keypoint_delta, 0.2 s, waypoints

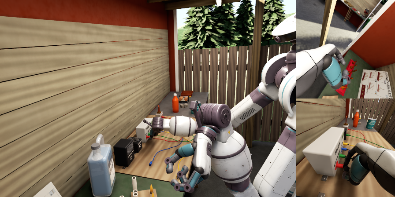R -25 761 1454, -40 89 21, 45 0 89, 0, tips 23 46 134, 30 66 136, 9 56 79. L 36 401 505, -84 54 -3, -26 -34 90, 10, tips 24 -37 133, 26 -80 135, 9 -54 92. Base. Camera 1599, -2 28 96, 100 7 0

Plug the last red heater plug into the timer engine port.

R501500499500500499499500500t501505497i498495497m500500500 L499501500499499503501502495t500500500i500500500m500500499 B500500500
